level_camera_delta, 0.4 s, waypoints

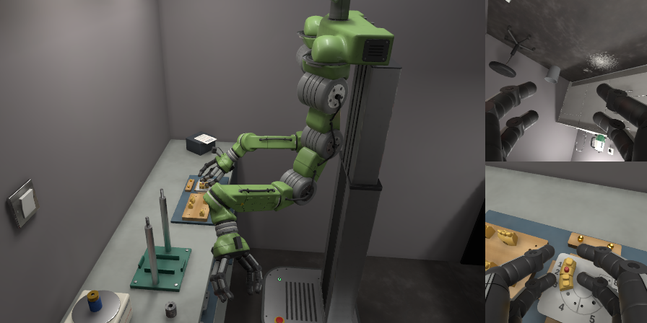R -158 859 1404, -75 62 -21, -26 0 96, 23, tips 18 -20 147, 18 20 147, -18 20 147, -18 -20 147. L 2 755 680, 23 64 -73, 83 26 50, 66, tips 18 41 147, 18 -41 147, -18 -41 147, -18 41 147. Base. Camera 1711, 1 48 88, 100 -1 0

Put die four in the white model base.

R502476479499477501499t500500500i500500500m500500500r500501500 L500500500500500500501t500500500i500500500m500500500r500500500 B500500500
